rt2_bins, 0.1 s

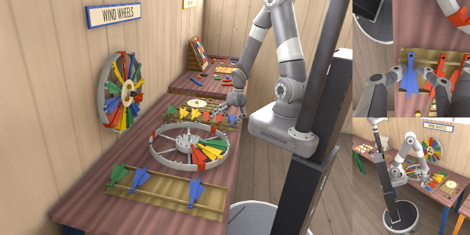R 380 -95 851, 3 2 -100, 86 50 3, 19, tips 0 -22 176, 30 125 157, 0 20 178, -30 124 157. Base. Camera -291 1059 1520, 63 -63 -46, -70 -71 2

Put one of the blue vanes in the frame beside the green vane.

0 128 129 127 129 126 128 223 128 128 128 128 128 128 128 128 128 128 128 128 128 128 128
